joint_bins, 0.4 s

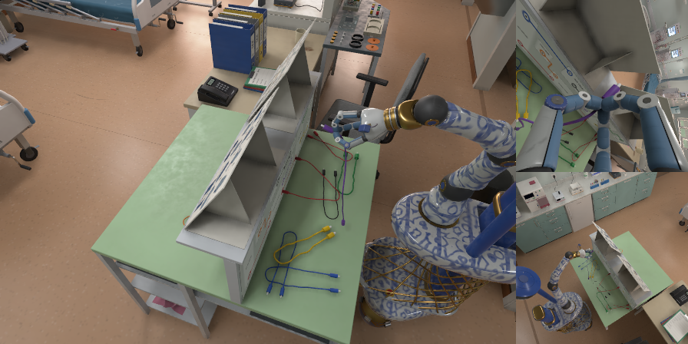R joints -101 21 -90 66 2 59 83, 548 233 563, 85 -2 -53, 25 -87 43, 0, tips 0 -8 133, 6 4 130, -6 7 134. Torso joints 468. Base. Camera 532 962 1185, 21 -62 -75, -95 -32 0

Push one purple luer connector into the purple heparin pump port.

128 128 128 128 128 128 128 4 128 128 128 128 128 128 128 128 128 128 128 128 128
